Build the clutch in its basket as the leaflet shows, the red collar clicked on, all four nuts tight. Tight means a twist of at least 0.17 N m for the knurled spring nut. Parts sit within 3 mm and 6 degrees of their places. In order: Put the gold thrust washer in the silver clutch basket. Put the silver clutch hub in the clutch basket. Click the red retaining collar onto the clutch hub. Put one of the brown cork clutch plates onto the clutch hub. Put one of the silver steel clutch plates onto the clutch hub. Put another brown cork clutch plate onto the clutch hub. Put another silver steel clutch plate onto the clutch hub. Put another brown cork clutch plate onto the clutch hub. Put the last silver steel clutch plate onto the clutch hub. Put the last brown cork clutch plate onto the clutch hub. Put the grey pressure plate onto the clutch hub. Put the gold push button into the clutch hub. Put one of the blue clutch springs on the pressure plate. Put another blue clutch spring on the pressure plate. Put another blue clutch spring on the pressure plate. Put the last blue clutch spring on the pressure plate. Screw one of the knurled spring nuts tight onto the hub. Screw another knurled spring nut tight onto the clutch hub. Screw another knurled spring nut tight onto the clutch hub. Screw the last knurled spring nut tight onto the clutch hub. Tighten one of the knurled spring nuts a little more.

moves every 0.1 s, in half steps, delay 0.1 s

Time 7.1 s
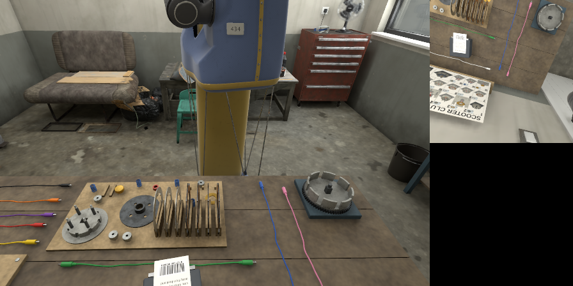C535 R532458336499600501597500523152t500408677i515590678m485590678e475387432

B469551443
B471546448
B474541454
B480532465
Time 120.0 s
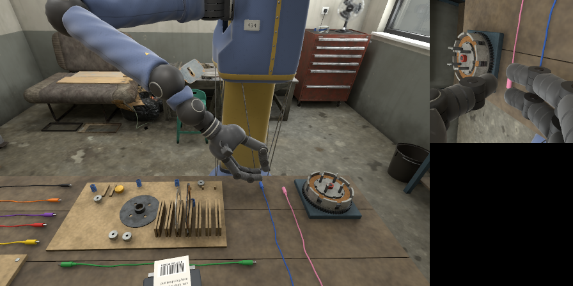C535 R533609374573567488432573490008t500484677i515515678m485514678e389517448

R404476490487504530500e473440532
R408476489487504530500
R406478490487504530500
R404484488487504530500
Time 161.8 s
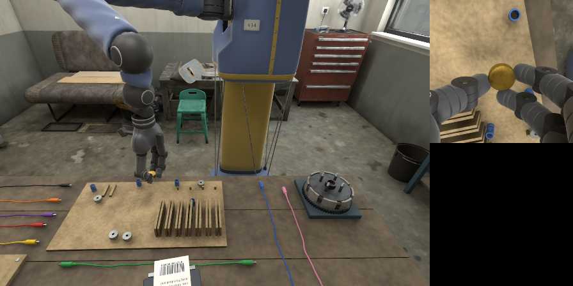C535 R457620381499600500528500596014t500477676i515522678m485505677e387493452

R609478498501506498500e555488442
R611478497502506499500
R611478497500506500500
R612480499499506498500
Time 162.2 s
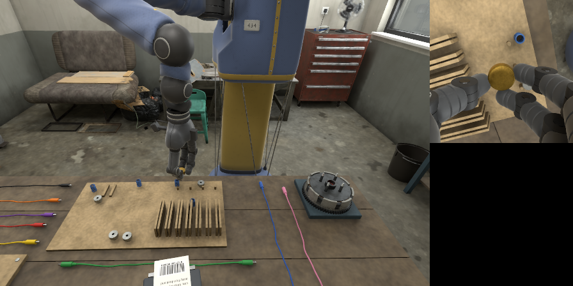C535 R481616380500600500532500595014t500477676i515521678m485505677e399490439

R609482498499508498500e566496445
R609484498500508500500e574494443
R611484497500506500500m500499500e578498444
R612486499499506498500e580494450
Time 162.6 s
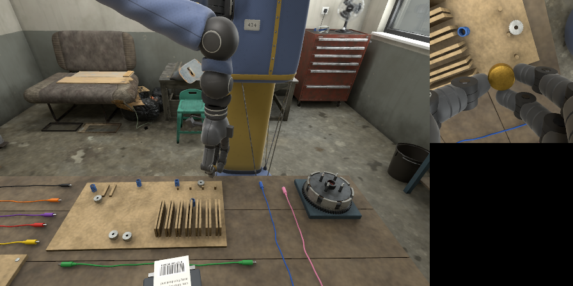C535 R505612379500600500538500593014t500477676i515521678m485505677e415488426

R611486497499508498500e591468453
R611486497499508498500e596468456
R612486499500506500500e590490457
R612488499500506500500e587506460
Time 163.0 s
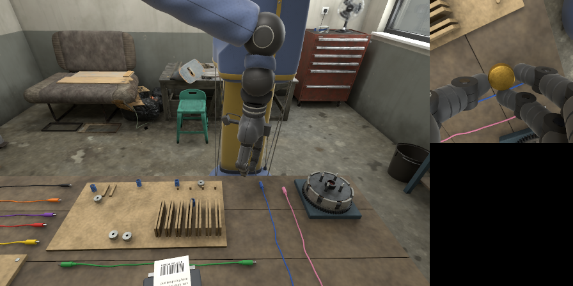C535 R529610379500600500543500590014t500477676i515522678m485505677e436482415

R609490498499506498500e586508465
R609492498499506498500e589508468
R609492498499506498500e594508471
R612494499500506500500
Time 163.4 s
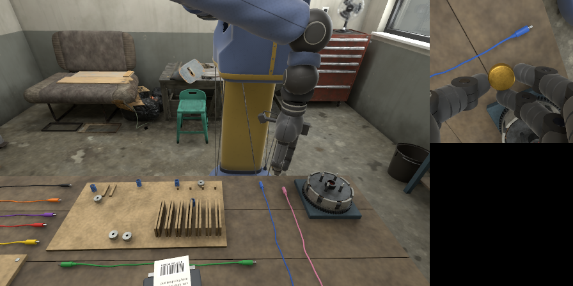C535 R553609378500600501547500588014t500477676i515522678m485505677e457483407

R613494499498506501500
R612498499498506499500e604492485
R607500498499506498500e608476492
R595502497e592492494
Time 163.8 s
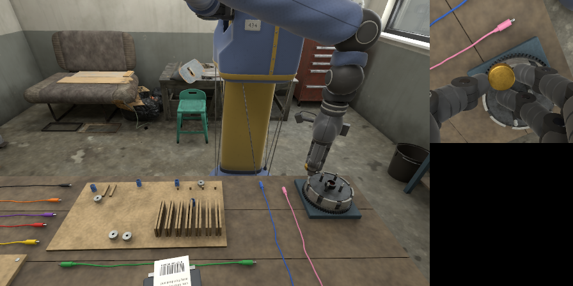C535 R578608378500600500551500586014t500477676i515522678m485505677e480483402

R579508500499502498500e575512494
R548516500e544524494
R523520500
R507514502
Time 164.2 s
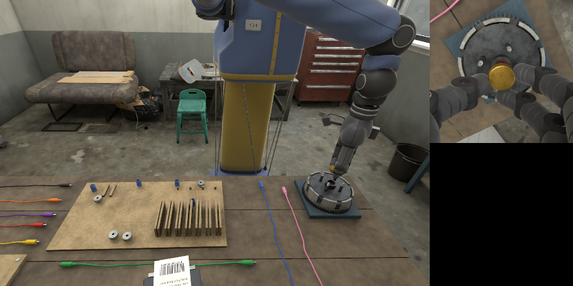C535 R595611377500600501553499585014t500477676i515522678m485505677e497483401

R503504503498500501500
hold
hold
R500508500
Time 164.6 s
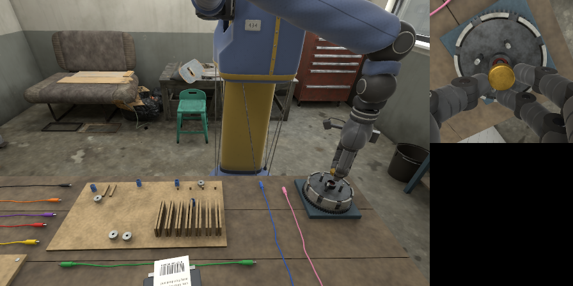C535 R596613377500600500553500585014t500477676i515522678m485505677e498485401

R500518500
R500520500
R502518501
R502518501
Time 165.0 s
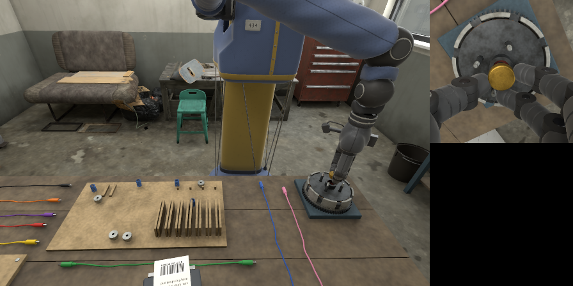C535 R596616377500600500553500585014t500477676i515522678m485505677e498487400

R502516501
R502514501
R501512502
R501506502
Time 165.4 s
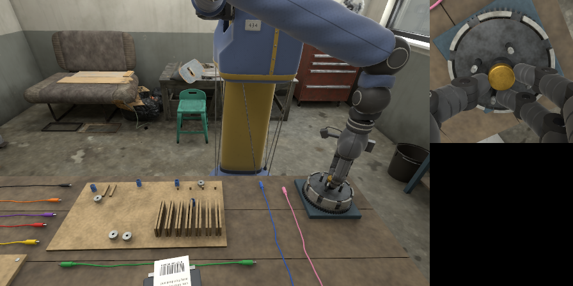C535 R596621377500600500553500585014t500477676i515522678m485505677e499490400

hold
R502498501i500489496m500499500
hold
Rt500506498i500492497
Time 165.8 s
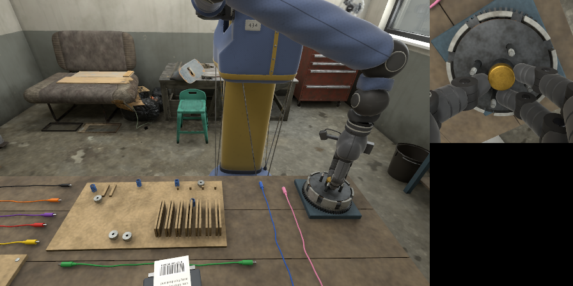C535 R596622377500600500553500585014t500477676i515522678m485505677e499491400

Rt500502499i500497499m500500499
Rt500499500i500501500m500501500
Rt500498500i500502500m500502500
Rt500497500i500503500m500504500
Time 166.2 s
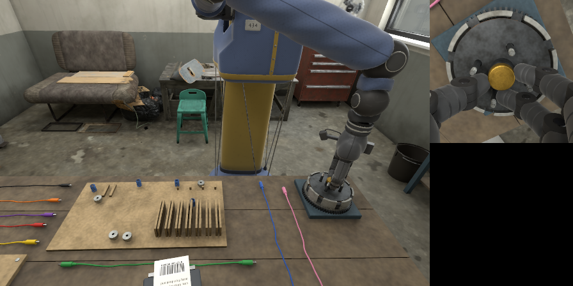C535 R596622376500600500553500585016t500476676i515522678m485505677e499491400

Rt500496500i500504500m500505500
Rt500492500i500508500m500518501
Rt500496500i500504500m500520501
Rt500499500
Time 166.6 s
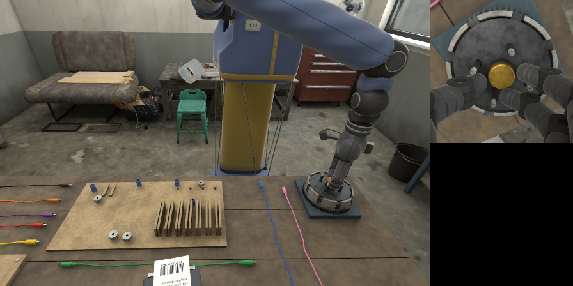C535 R596622377500600500553500585026t500471676i515527678m485512677e499491400

Ri500499500
hold
hold
hold
hold
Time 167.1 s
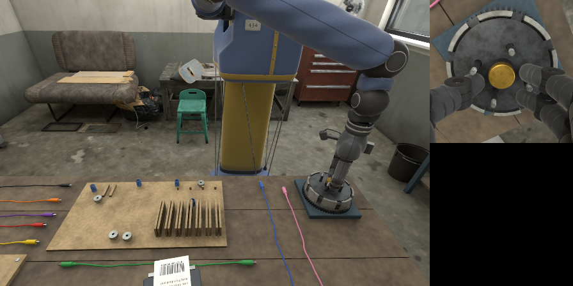C535 R596622377500600500553500585036t500470676i515529678m485528678e499491400

R502492501
R503476503
R497460503
R478454502498496501500e479464506
R455458504498488501500
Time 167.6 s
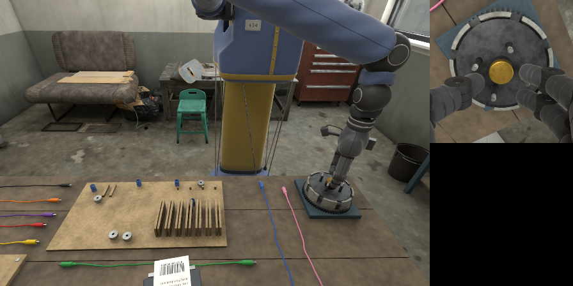C535 R596617377500600500553500585036t500470676i515529678m485528678e498488400

R427470505498476501500
R404482503496464501500
R395490503494456502500e410466518
R396494505492450502500
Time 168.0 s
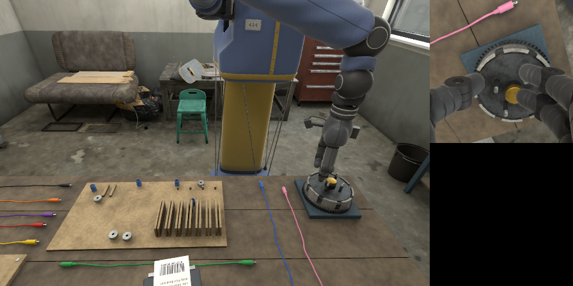C535 R580611377500600497537502593036t500470676i515529678m485528678e483479402

R398496505493446504500
R396500505493444506500
R395502503491442506500e413476530
R395504503491442506500e414476533
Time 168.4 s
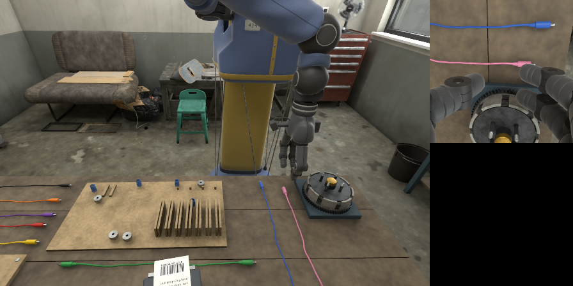C535 R556610377501600492497508600036t500470676i515529678m485528678e463472408

R393504504490440509500e414482535
R395506503490440509500
R395508503492440508500e393524541
R393510504492442510500e392530545
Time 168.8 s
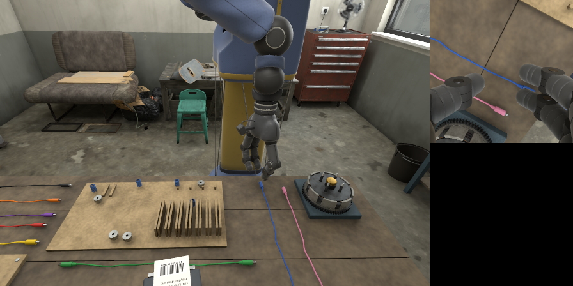C535 R532612377502599484452514587036t500470676i515529678m485528678e443468416

R395512501490446511500e409516547
R397512501491446513500e414504552
R397514503491450513500e416506556
R399516502492456510500e419520555
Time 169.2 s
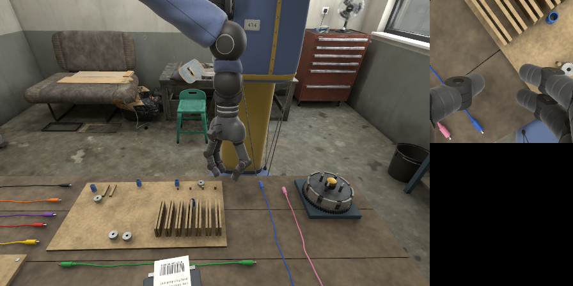C535 R508615377502598479419514557036t500470676i515529678m485528678e421471427

R411518499494464510500e413544554
R427524499494474508500e418570549
R454526498497486505500e440574533
R480522495499494502500e467564515
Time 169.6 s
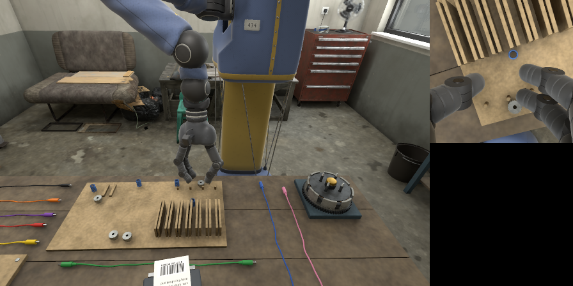C535 R488620376503597475406511532036t500470676i515529678m485528678e403479438

R497512497e483540507
R502502499e493516504
hold
hold
